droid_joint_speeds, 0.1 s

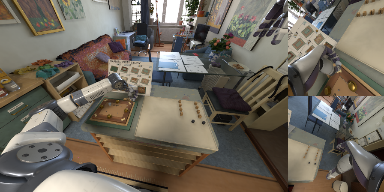R joints 125 30 -80 74 -94 98 -137, 591 -160 543, 0 0 -100, 100 0 0, 96, tips 15 -12 123, 21 106 124, 4 106 125, -13 107 122, -28 104 102. L joints 42 62 -41 105 59 -64 20, 572 328 114, 1 0 -100, -97 25 -1, 14, tips 15 -30 124, 24 -59 125, 6 -59 125, -10 -42 56, -22 -42 51. Torso joints 718. Base. Head 25 41. Camera 126 36 598, 68 32 -66, 42 -91 0

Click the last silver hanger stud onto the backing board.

[0.00, -0.01, 0.00, -0.01, 0.00, 0.00, -0.01, 0.00, 0.000, 0.000, 0.000, 0.000, 0.000, 0.000, 0.000, 0.000, 0.000, 0.000, 0.000, 0.000, 0.000, 0.000, 0.000, -0.52, 0.75, 0.19, 0.05, 0.61, 0.61, -0.29, 1.00, 0.000, 0.000, 0.000, 0.000, 0.000, 0.000, 0.000, 0.000, 0.000, 0.000, 0.000, 0.000, 0.000, 0.000, 0.000, 0.000, 0.000, 0.000, 0.00, 0.00, 0.00]
